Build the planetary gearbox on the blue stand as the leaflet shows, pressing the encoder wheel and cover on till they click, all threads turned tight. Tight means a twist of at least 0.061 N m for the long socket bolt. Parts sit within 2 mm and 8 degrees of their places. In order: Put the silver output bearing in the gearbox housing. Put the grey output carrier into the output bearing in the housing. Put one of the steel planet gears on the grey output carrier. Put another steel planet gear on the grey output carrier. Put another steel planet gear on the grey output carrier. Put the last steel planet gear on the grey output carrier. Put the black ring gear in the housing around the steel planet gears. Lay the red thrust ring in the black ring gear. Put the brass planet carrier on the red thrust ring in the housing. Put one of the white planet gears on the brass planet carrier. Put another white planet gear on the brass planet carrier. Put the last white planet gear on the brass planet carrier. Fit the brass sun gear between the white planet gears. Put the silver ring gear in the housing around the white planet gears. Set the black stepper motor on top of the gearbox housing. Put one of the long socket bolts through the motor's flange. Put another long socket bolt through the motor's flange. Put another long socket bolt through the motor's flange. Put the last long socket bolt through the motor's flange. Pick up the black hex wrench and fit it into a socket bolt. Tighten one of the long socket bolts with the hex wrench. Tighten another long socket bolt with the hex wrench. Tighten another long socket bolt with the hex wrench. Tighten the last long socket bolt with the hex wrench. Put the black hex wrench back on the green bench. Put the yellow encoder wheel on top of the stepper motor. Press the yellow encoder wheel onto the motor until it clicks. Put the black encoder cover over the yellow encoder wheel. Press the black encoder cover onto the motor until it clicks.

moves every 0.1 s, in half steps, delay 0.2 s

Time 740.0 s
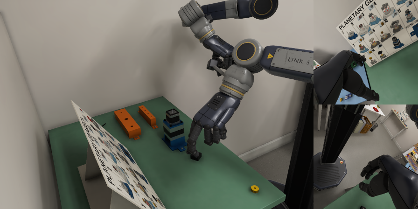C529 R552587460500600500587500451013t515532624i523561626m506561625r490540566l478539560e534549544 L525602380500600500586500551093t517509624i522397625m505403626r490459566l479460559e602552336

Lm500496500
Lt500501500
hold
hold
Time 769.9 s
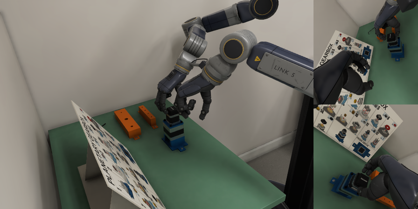C529 R503613451500600500409500459039t515519625i524574626m507574625r490541560l478540554e536564541 L519594404500600500588500452030t515476624i524430625m506431625r490460566l479460560e597567342

Rr500500502
Rr500500502
Rl500500502
R502496502t500498499i500502499m500502500
R502486502
R504474501t500499500i500502500l501499501
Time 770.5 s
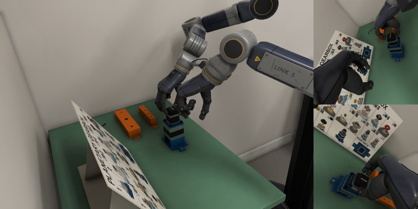C529 R503613451500600500409500459040t515519625i524574626m507574625r490540566l478540558e536564541 L519594404500600500588500452030t515476624i524430625m506431625r490460566l479460560e597567342

R518476509
R531486514e505492513
R534496516e507498515
R529504513e506504511
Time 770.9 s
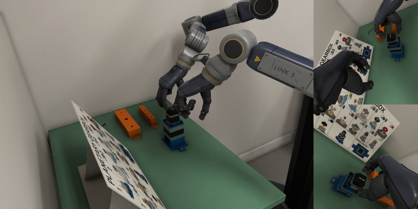C529 R506609452500600500409500459044t515518624i524577626m507576625r490540566l479539560e536562541 L519594404500600500588500452030t515476624i524430625m506431625r490460566l479460560e597567342

R518510509
R507510503
R502510502
R502510502
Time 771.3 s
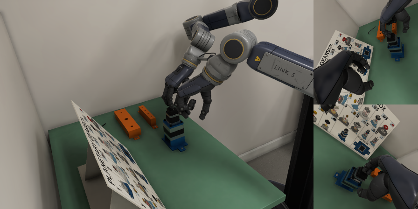C529 R510610454500600500409500459043t515518624i524577626m507576625r490540566l479539560e538563544 L519594404500600500588500452030t515476624i524430625m506431625r490460566l479460560e597567342

R502514502m499501501
R502518502
R502520502
R503522504m500502501
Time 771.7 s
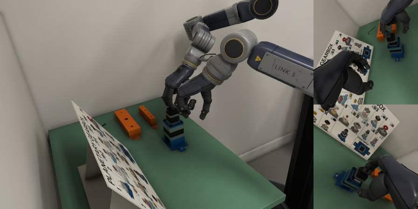C529 R510611454499600499409499459043t515518624i523575625m506575625r490540566l479539560e538564544 L519593404500600500588500452030t515476624i524430625m506431625r490460566l479460560e597567342

R503522504i501502500m500503501
Rm500504501
Ri501503501
Rm500505502
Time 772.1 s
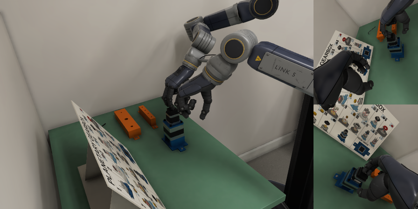C529 R510611454498600499409497459042t515518624i523575624m506574624r490540566l479539560e539564545 L519593404500600500588500452030t515476624i524430625m506431625r490460566l479460560e597567342

R505518503i502504502
R503510504
R502500502m500506502
R493492497
R484486491i501503500
R475488487i499500500m500499500e486484482
